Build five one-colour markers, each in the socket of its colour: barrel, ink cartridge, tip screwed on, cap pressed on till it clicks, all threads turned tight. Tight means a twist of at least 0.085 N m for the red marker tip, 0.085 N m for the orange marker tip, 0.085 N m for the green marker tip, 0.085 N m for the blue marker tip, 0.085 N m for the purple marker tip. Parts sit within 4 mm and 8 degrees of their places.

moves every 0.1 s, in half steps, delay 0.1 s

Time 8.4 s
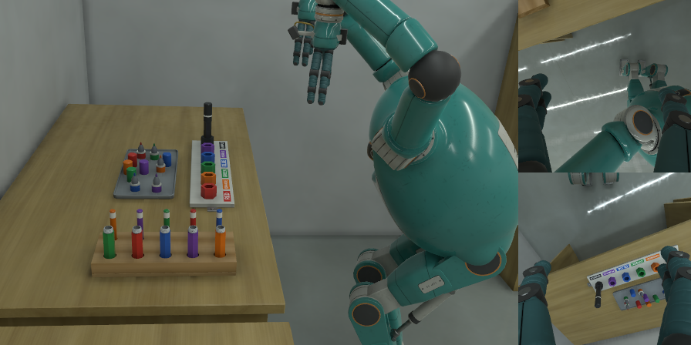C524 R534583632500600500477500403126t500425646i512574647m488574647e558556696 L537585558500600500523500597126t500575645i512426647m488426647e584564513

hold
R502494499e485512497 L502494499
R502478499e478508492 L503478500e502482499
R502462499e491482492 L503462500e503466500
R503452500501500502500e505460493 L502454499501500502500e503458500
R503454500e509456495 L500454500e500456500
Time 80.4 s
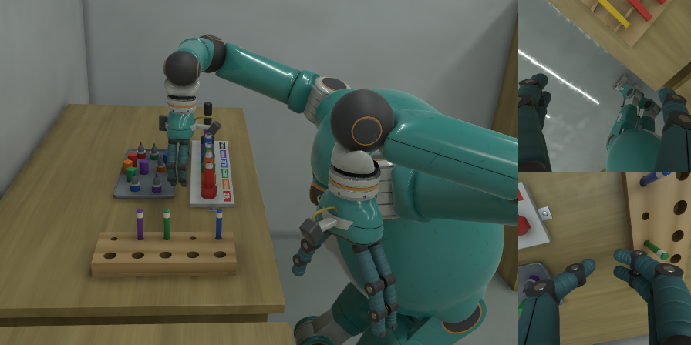C524 R463632530500600494495494400021t500480645i512519646m488518647e470581608 L532612406501600500434500575126t500575645i512426647m488426647e603576414

R486508413500500500500
R490504454
R496502485
hold
hold
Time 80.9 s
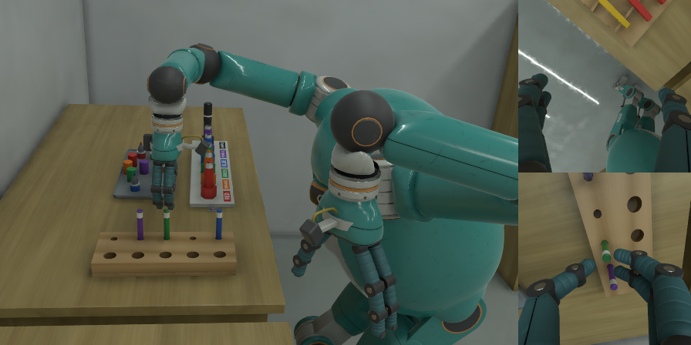C524 R460634511500600495495495400021t500480645i512519646m488518647e468582588 L532612406500600500434500575126t500575645i512426647m488426647e603575414

hold
hold
R500510500
R500518500500502500500
R500524500
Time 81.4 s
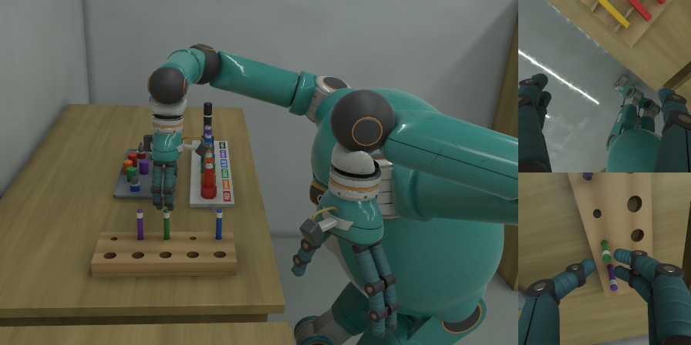C524 R460635511500600495495495400021t500480645i512519646m488518647e468582589 L532612406500600500434500575126t500575645i512426647m488426647e603575414

R502524499t500503500i500497500m500496500
R502518499t500504500i500496500m500495500
R500510500m500495500
Rt500504500i500496500m500495500
Rt500504500i500496500m500495500
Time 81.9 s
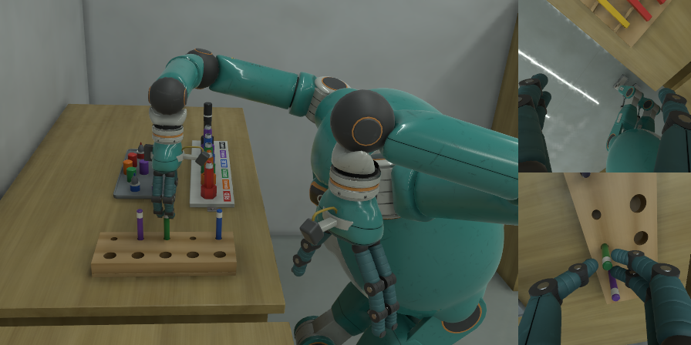C524 R460639511500600495494495400012t500484645i512515646m488513647e467585589 L532612406500600500434500575126t500575645i512426647m488426647e603575414

Ri500496500m500495500
Rt500504500i500496500m500495500
Rt500504500i500496500m500495500
Ri500496501m500495500
Rt500499500i500496500
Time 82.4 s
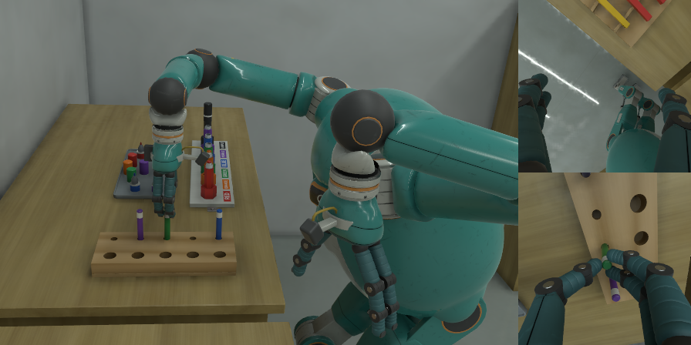C524 R460639511500600495494495400003t500489645i512510646m488508647e467585589 L532612406500600500434500575126t500575645i512426647m488426647e603575414

Rt500502499i500498499m500498499
Rt500504498i500498498m500497498
Ri500499499m500498498
R500494500t500505499i500497499m500496499
R500464500
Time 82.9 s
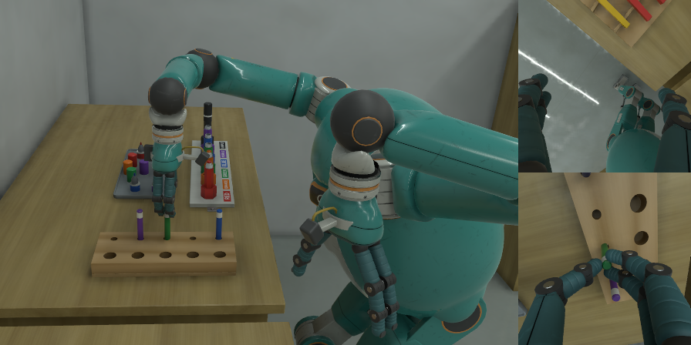C524 R460639511500600495494495400001t500490645i512509646m488506646e467585589 L532612406500600500434500575126t500575645i512426647m488426647e603575414

R500436503t500504499m500496499
R502438512
R502458532e508472532
R504470569500498500500
R505476601
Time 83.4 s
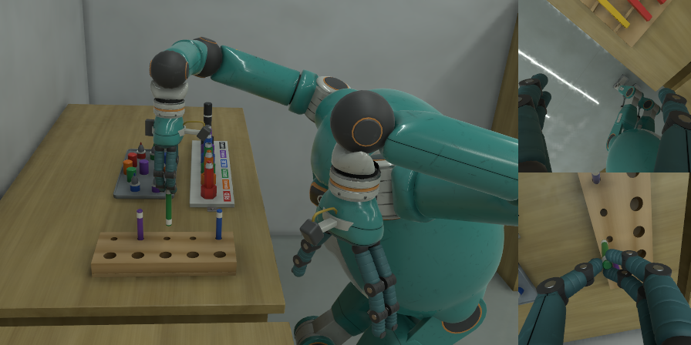C524 R461626516499600495494495400000t500490645i512509647m488505647e469579592 L532612406500600500434500575126t500575645i512426647m488426647e603576414

R509478622
R510482629502498499500
R509482632e541494616
R508482630504498499500e551494613
R508484630e559500607
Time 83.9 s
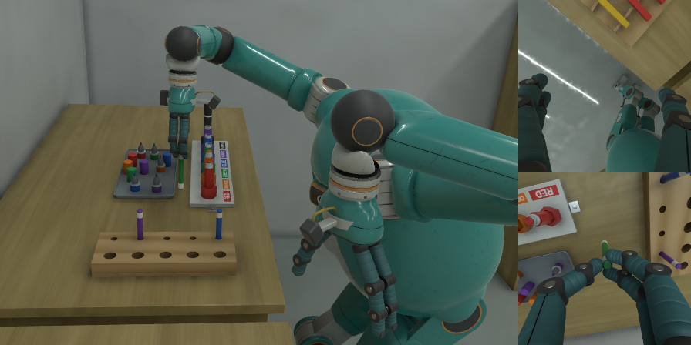C524 R462621550499600495496495400000t500490645i512509647m488505647e475578622 L532611406500600500434500575126t500575645i512426647m488426647e603576414

R508486630e569502604
R508484630502498499500
R509484632
R509484632504498499500
R508486627
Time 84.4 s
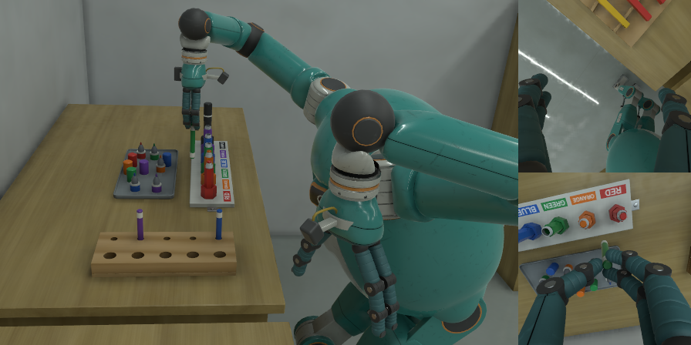C524 R465617586499600496497496400000t500490645i512509647m488504647e495578650 L532612406500600500434500575126t500575645i512426647m488426647e603576414

R506488609
R507490585502498499500
R504494546
R500498513
R498500501
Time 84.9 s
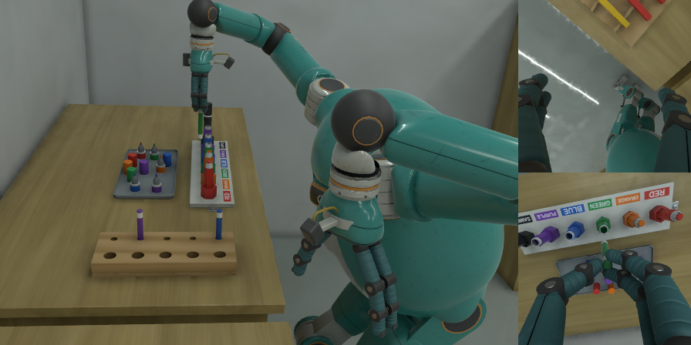C524 R466614608500600498499498400000t500490645i512509647m488504646e513579662 L532611406500600500434500575126t500575645i512426647m488426647e603576414

hold
R503500500
R514500499
R524500498497500500500
R524504501496500498500
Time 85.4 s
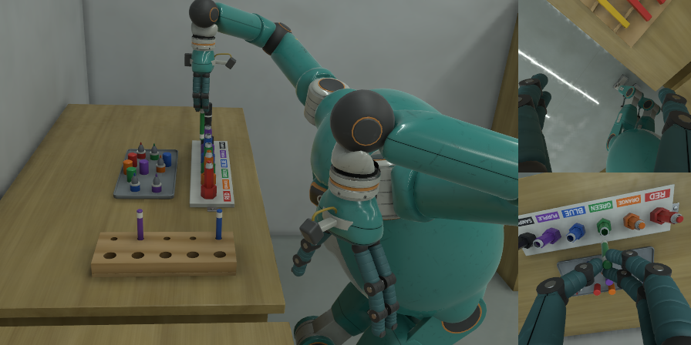C524 R468614608500600498499498400000t500490645i512509647m488504646e514579663 L532612406500600500434500575126t500575645i512426647m488426647e603576414

R518508500
R510510500
R503512500
R500516500t500504499
R500516500
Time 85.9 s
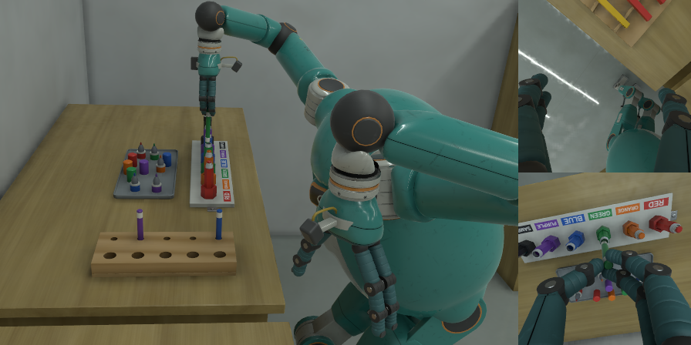C524 R471617608501600496499496400000t500491645i512509647m488503646e518579664 L532612406500600500434500575126t500575645i512426647m488426647e603576414

R500512500
Ri500496499
Rm500499500
hold
hold
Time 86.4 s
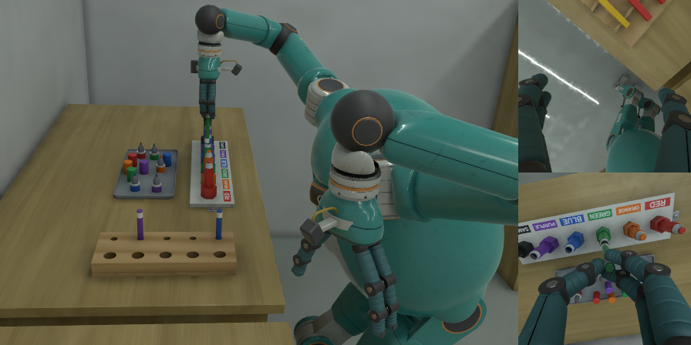C524 R471618608501600496499496400000t500492645i512508647m488502646e518580665 L532612406500600500434500575126t500575645i512426647m488426647e603576414

Rm500499500
R498498501t500503499
R498488501
R497480500m500498499
R487486500t500504498
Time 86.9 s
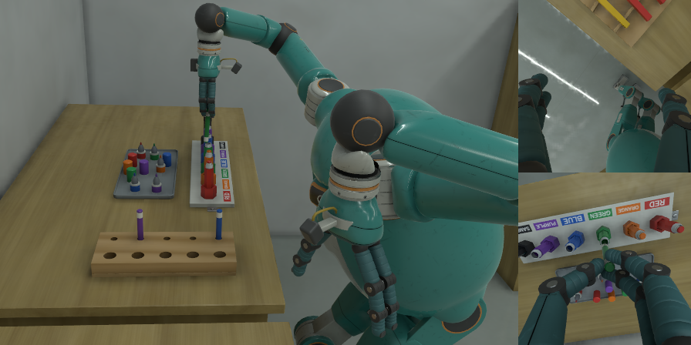C524 R471617608501600496499496400000t500492645i512508647m488502646e518580665 L532612406500600500434500575126t500575645i512426647m488426647e603576414

R479496499
R474500500
R477500501
R488502502
hold
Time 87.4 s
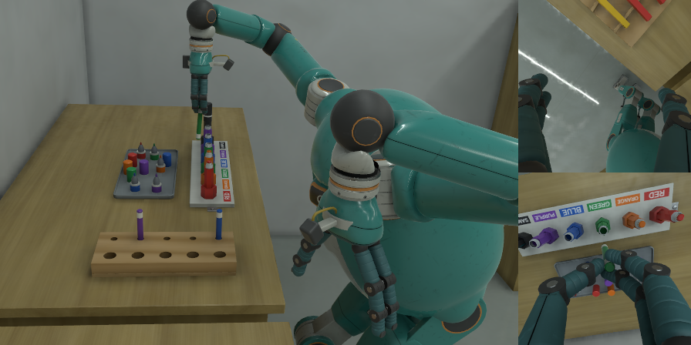C524 R466615608501600496499496400000t500492645i512509647m488502646e514580663 L532612406500600500434500575126t500575645i512426647m488426647e603576414

R500500500
hold
hold
R514500501496500495500
R528500503492500491500
R528504503494500489500
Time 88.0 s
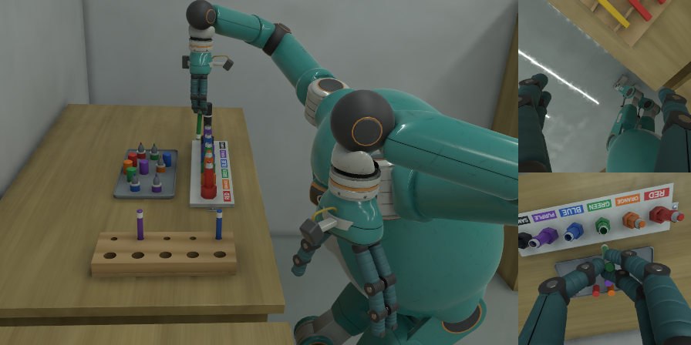C524 R467616608502600495499495400000t500492645i512509647m488502646e515580663 L532612406500600500434500575126t500575645i512426647m488426647e603576414

R518508500495500491500
R508510501
R503512500
R500516500
R500516500
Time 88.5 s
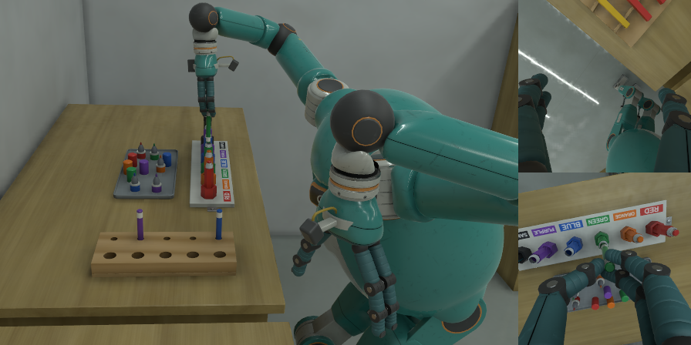C524 R472618608508599491498492400000t500492645i512508647m488502646e518580665 L532612406500600500434500575126t500575645i512426647m488426647e603576414

R500510500
R500504500
hold
hold
R500512500
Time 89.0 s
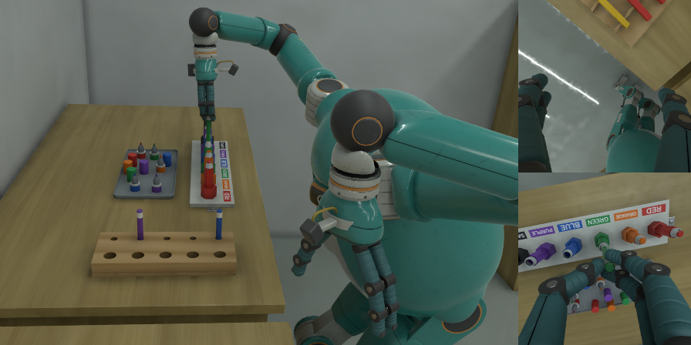C524 R472620608508599492498492400000t500492645i512509647m488502646e518580665 L532612406500600500434500575126t500575645i512426647m488426647e603576414

R500524500
R500538500
R500546500
R500546500
R500542500
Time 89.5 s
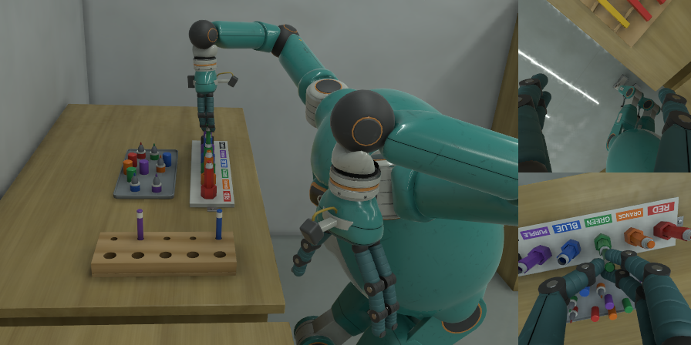C524 R472629608508599492498492400000t500492645i512509647m488502646e519581665 L532612406500600500434500575126t500575645i512426647m488426647e603576414

R500532500
R500520500
R500510500t500500499i500499499m500503500
Rt500494500i500505500m500510501
R500502500t500490501i500509500m500513501
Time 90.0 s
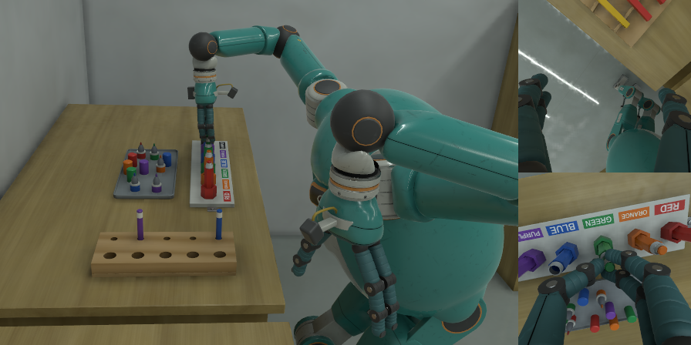C524 R472635608508599491498491400000t500491645i512510647m488504645e520582666 L532612406500600500434500575126t500575645i512426647m488426647e603576414

R500498500t500490501i500509500m500516501
R501480494i500507500m500515502
R502460480500498500500i500506500m500513501
R508462447501496502500i500502500m500505501
R513476412501492502500i500499500m500499500e436498472
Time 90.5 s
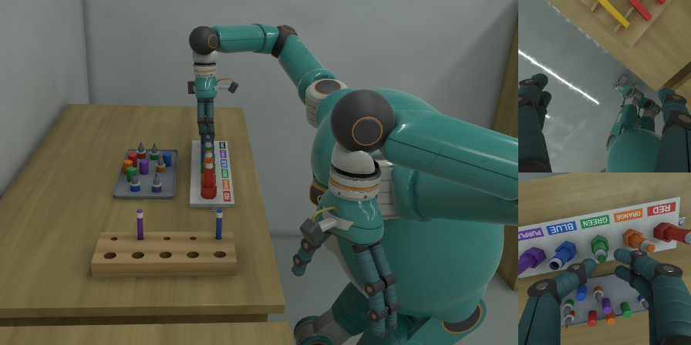C524 R472630605508599492499492400022t500481646i512520647m488521647e519581665 L532611406500600500434500575126t500575645i512426647m488426647e603576414

R516488386500488503500m500497500e416492455
R519496371501488504500
R521504367501488504500m500498500
R519506365500488503500
R519508365500488503500e404494395
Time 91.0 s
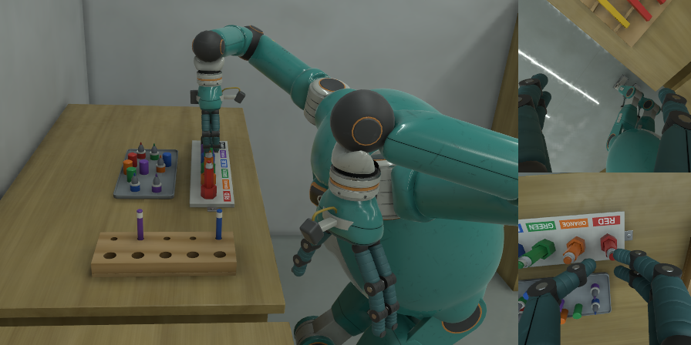C524 R477628573505600494510493401020t500481646i512518647m488518647e495581651 L532612406500600500434500575126t500575645i512426647m488426647e603576414

R519510365500488503500e417486382
R521510367498488504500
R522510366498486504500
R521510367498486504500
R519510371498488504500e472492368
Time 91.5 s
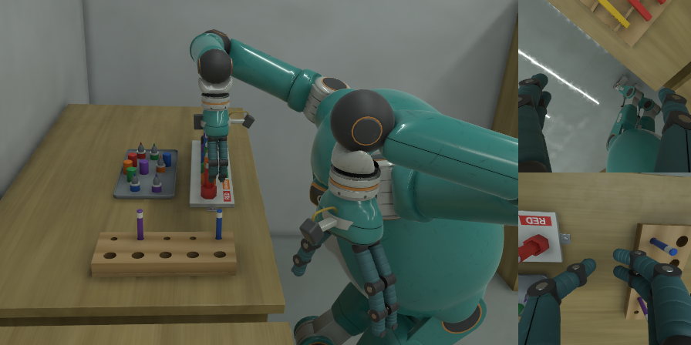C524 R483631536503600495522494403020t500481646i512518647m488518647e473579617 L532612406501600500434500575126t500575645i512426647m488426647e603576414

R517510388500490503500
R514506413498492501500
R508504452
R501500486498498501500
hold
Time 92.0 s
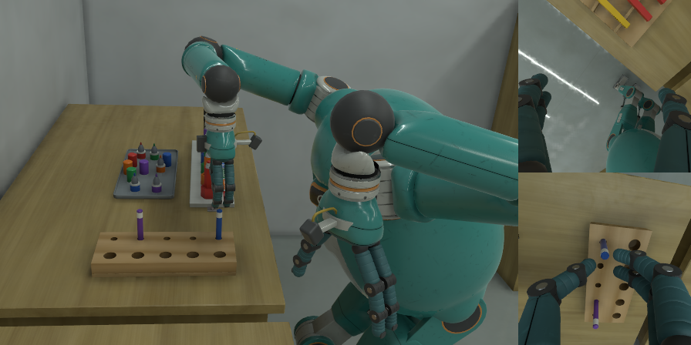C524 R486633514502600495529494404020t500481646i512518647m488518647e469578590 L532612406500600500434500575126t500575645i512426647m488426647e603576414

hold
R503512503
R504522505
R501528504
R498528501t500505500i500496500m500495500
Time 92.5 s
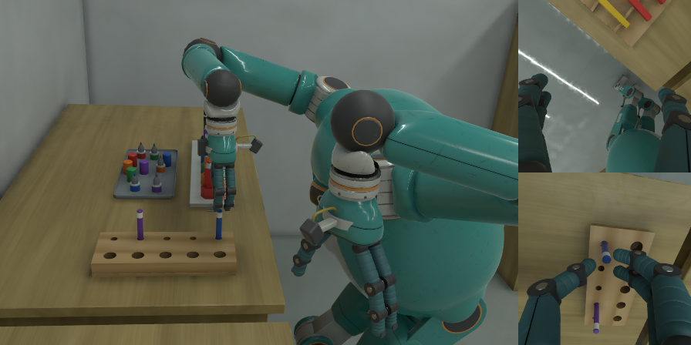C524 R487635515502600495529494404020t500481646i512518647m488518647e468579591 L532612406500600500434500575126t500575645i512426647m488426647e603576414

R500520500i500495500
R500510500t500505500i500495500m500495500
R500504500t500505500i500495500m500494500
Rt500505500i500495500m500495500
Rt500505500i500495500m500494500
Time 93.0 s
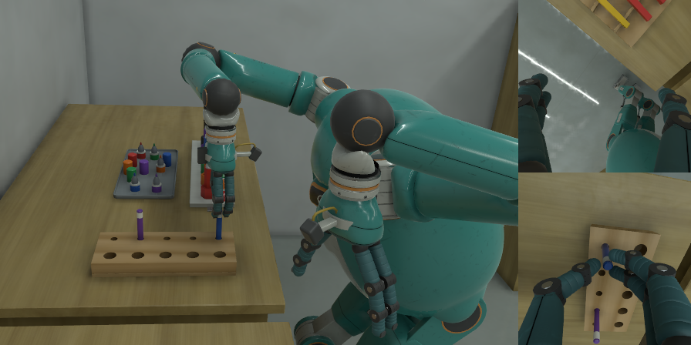C524 R487639515502600494529494405007t500487646i512512647m488512647e468582591 L532612406500600500434500575126t500575645i512426647m488426647e603576414

Rt500505500i500495500m500494500
Rt500501499i500499499m500499499
Rt500504498i500497498m500497498
Ri500497498
Rt500505498i500496499m500496499
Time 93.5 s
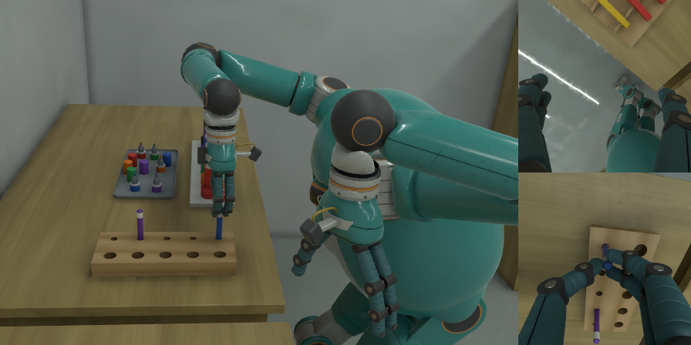C524 R487639515502600495529494405001t500490646i512510646m488508646e468582591 L532612406500600500434500575126t500575645i512426647m488426647e603576414

hold
hold
R500460500
R500422503e514454507
R496408521
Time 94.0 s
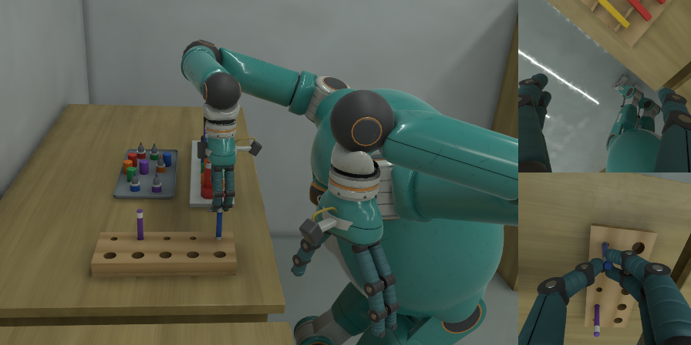C524 R487633515502600494529494405000t500491645i512509647m488508647e468580591 L532612406500600500434500575126t500575645i512426647m488426647e603576414

R491414546
R485428579
R479444605
R477460620e529494618
R476472625e539500621
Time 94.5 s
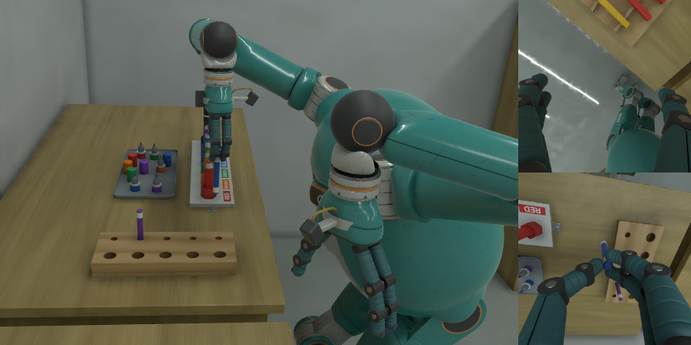C524 R483614534501600494529494405000t500491645i512509647m488508647e473572607 L532612406500600500434500575126t500575645i512426647m488426647e603576414

R476480628503502500500e546510620
R476486628e554516613
R476492628e563518606
R474494630e573520603
R473496628e579518590
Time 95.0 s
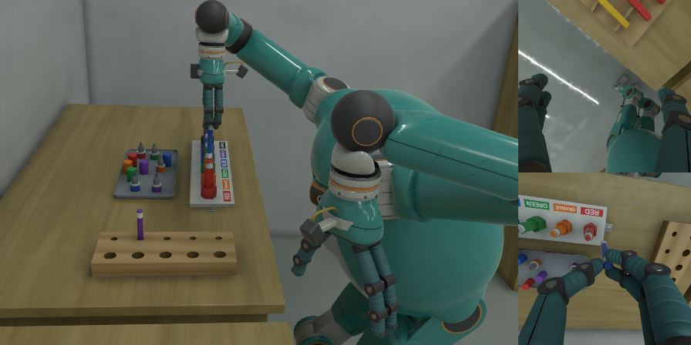C524 R476610569501600494528494404000t500491645i512509647m488508647e487574639 L532612406500600500434500575126t500575645i512426647m488426647e603576414

R474496627501502502500
R476498628
R476500628
R474506627503500500500
R476510623
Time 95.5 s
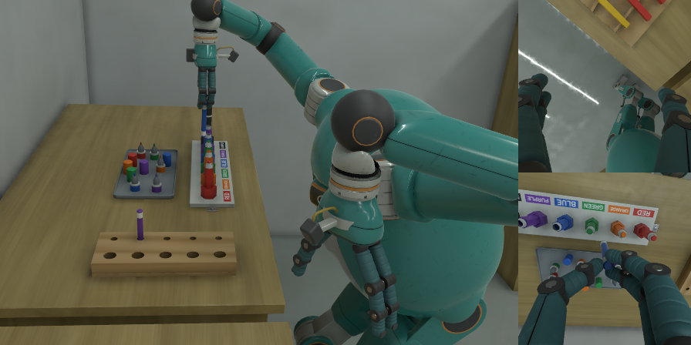C524 R469609604500600494528495404000t500491645i512509647m488508647e510579660 L532611406500600500434500575126t500575645i512426647m488426647e603576414

R480520602
R485526574
R492518538504500502500
hold
R500500500
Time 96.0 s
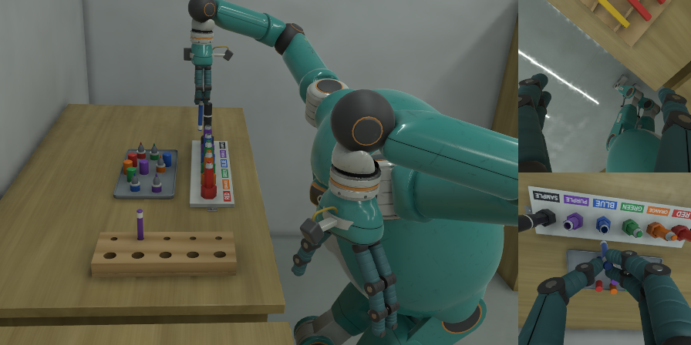C524 R464614624500600496527496404000t500491645i512509647m488508647e523580666 L532611406500600500434500575126t500575645i512426647m488426647e603576414

hold
R503500500
R514500501496500498500
R524500504495500497500
R523502507495500497500
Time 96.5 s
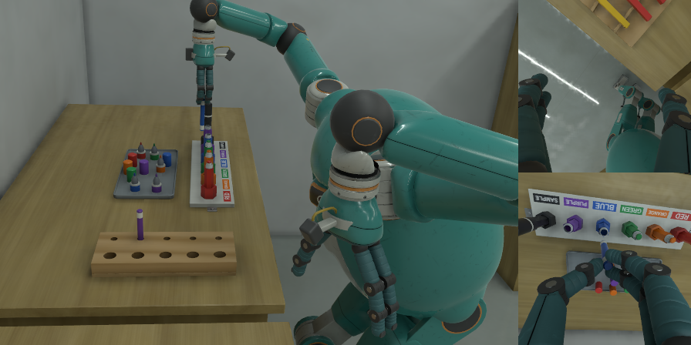C524 R467614625501600495527495404000t500491645i512509647m488508647e526579667 L532612406500600500434500575126t500575645i512426647m488426647e603576414

R519506505496500498500
R510510502
R503512500
R499516498499500498500
R500518500
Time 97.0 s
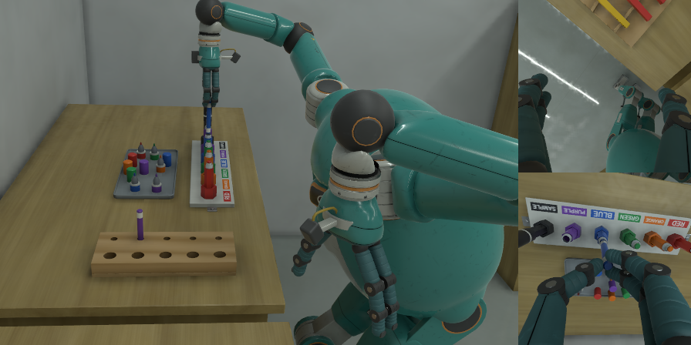C524 R470616625502600493527492404000t500491645i512509647m488508647e530579668 L532612406500600500434500575126t500575645i512426647m488426647e603576414

R500512500
hold
hold
hold
R500512500
R500528500
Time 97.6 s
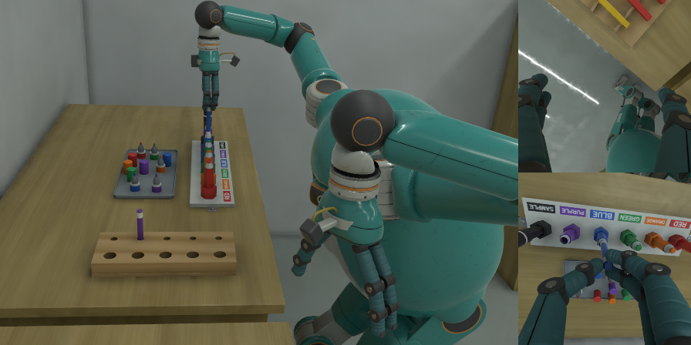C524 R470618625502600492527492404000t500491645i512509647m488508647e530579668 L532612406500600500434500575126t500575645i512426647m488426647e603576414

R501542502
R500552500
R500554500
R500548500
R500534500
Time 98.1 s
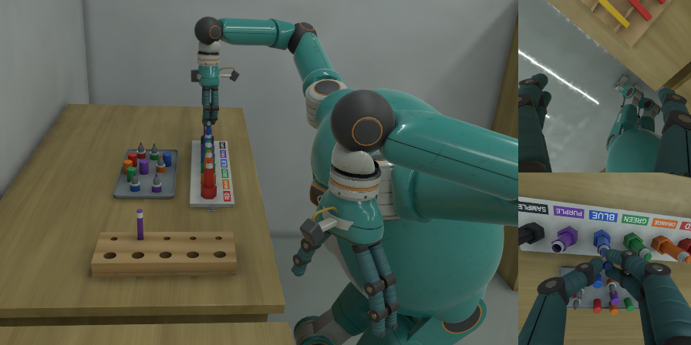C524 R470630625502600492527492404000t500491645i512509647m488508647e532579668 L532612406500600500434500575126t500575645i512426647m488426647e603576414

R500522500
R500512500t500501499i500500499m500500499
R500506500t500495500i500505500m500506500
Rt500491500i500509500m500510500
R499496498t500490500i500509500m500510500
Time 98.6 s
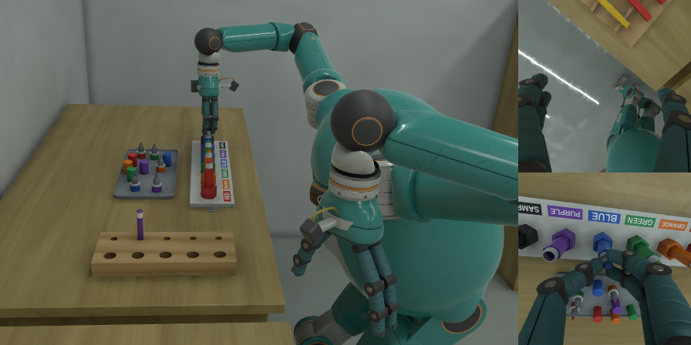C524 R470635625502600492527492404002t500490645i512510646m488509647e533579668 L532612406500600500434500575126t500575645i512426647m488426647e603576414

R496474485501502502500t500494500i500508500m500509500
R493456467501504502500i500503500m500503500
R487454436500508500500
R480464406499510498500i500499500
R475478387502512499500e395510467
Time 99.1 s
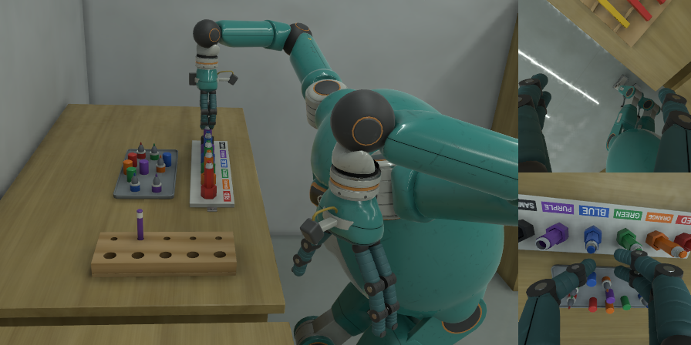C524 R468628618501600492524492403021t500481645i512519647m488519647e526580667 L532611406500600500434500575126t500575645i512426647m488426647e603576414

R474488379502512499500e394502455
R474496377500512500500
R475504378500514500500
R475508378500514500500
R475508381498514501500
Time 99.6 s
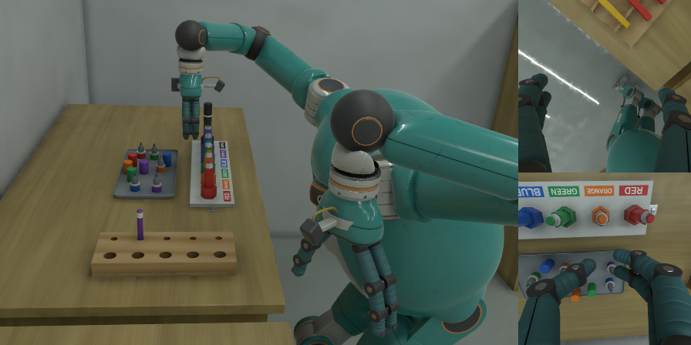C524 R461625582501600494511494401020t500481645i512518646m488518647e492582649 L532612406500600500434500575126t500575645i512426647m488426647e603576414

R475512381498512501500e422502411
R475512378500512500500e430496402
R475512378500514500500
R475512381500514503500
R474514379500512503500
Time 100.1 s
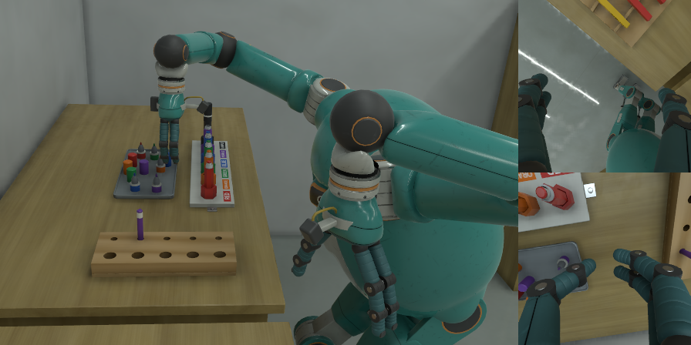C524 R455628552501600494500494400020t500481645i512518646m488518647e476582627 L532612406501600500434500575126t500575645i512426647m488426647e603576414

R475514381500512500500
R477512380500512500500e476502382
R478512384498512501500e487498386
R480510403498510501500e496502403
R483508426500508503500e502500423
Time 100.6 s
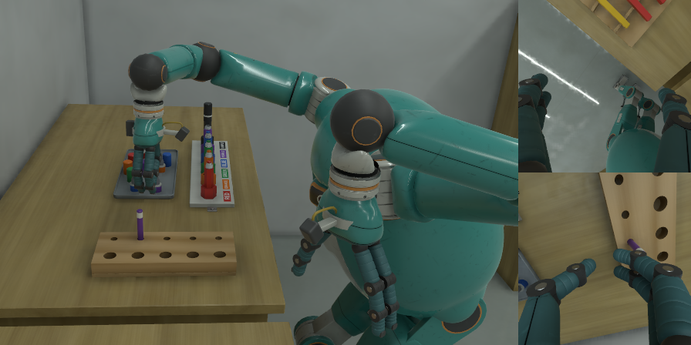C524 R449632520500600495488495401020t500481645i512518646m488518647e467583595 L532611406500600500434500575126t500575645i512426647m488426647e603576414

R490504459
R497500487498502501500
hold
hold
hold
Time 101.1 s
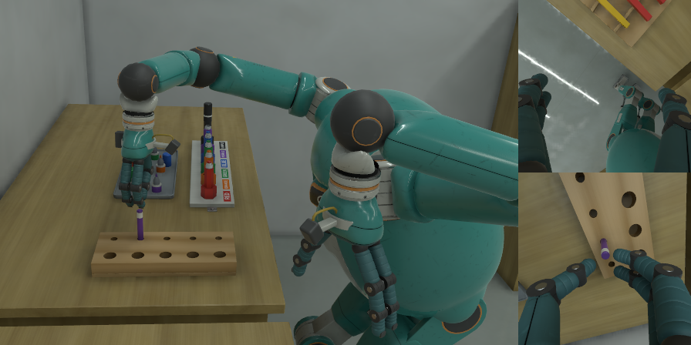C524 R446633509499600494484494401020t500481645i512518646m488518647e468583584 L532611406500600500434500575126t500575645i512426647m488426647e603576414

hold
R503510500
R506520501500498500500
R503528500
R500528500t500504500i500496500m500496500
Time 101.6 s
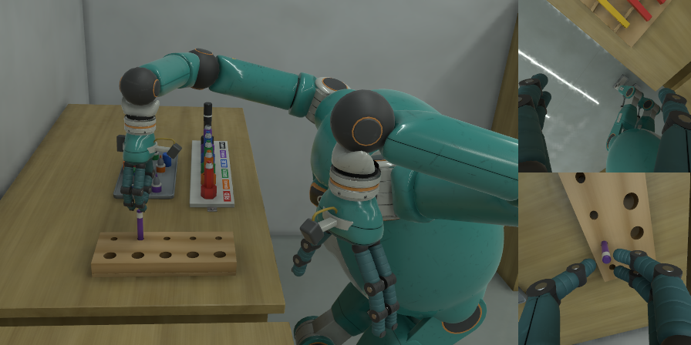C524 R447635509499600494485494401020t500481645i512518646m488518647e467584585 L532612406500600500434500575126t500575645i512426647m488426647e603576414

R500520500t500505500i500495500m500495500
R500510500m500495500
Rt500505500i500495500m500495500
Rt500505500i500495500m500495500
Ri500495500m500495500
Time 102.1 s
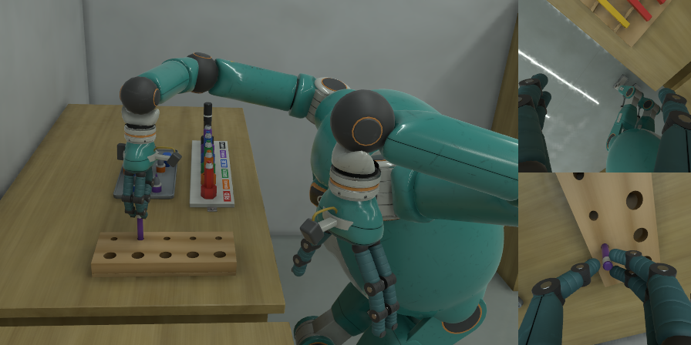C524 R447639509499600494485494401008t500487645i512513647m488513647e467587585 L532612406500600500434500575126t500575645i512426647m488426647e603576414

Rt500505500i500495500m500495500
Rt500500501i500495500m500494500
Rt500501500i500499500m500499500
Rt500504498i500497498m500497498
Rm500497498
